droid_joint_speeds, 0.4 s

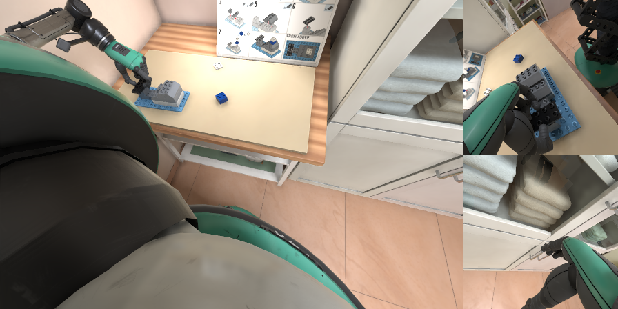R joints 97 80 -97 111 -121 58 -129, 527 -359 115, -1 0 -100, 99 -17 -1, 96, tips 15 -12 123, 21 106 124, 4 106 125, -13 107 122, -28 104 102. L joints -32 82 31 62 122 -92 -102, 310 606 58, -12 0 -99, -36 93 4, 16, tips 17 -25 107, 18 -67 108, 6 -45 64, -10 -42 58, -22 -42 52. Torso joints 235. Base. Camera 112 39 465, 32 30 -90, 56 -82 -8

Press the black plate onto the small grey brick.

[0.00, 0.00, 0.00, 0.00, 0.00, 0.00, 0.00, 0.00, 0.000, 0.000, 0.000, 0.000, 0.000, 0.000, 0.000, 0.000, 0.000, 0.000, 0.000, 0.000, 0.000, 0.000, 0.000, 0.00, 0.03, -0.07, -0.02, 0.05, 0.04, -0.03, 0.99, -0.001, -0.009, -0.002, 0.001, 0.010, -0.005, 0.000, 0.000, 0.000, 0.000, 0.000, 0.000, 0.000, 0.000, 0.000, 0.000, 0.000, 0.000, 0.000]
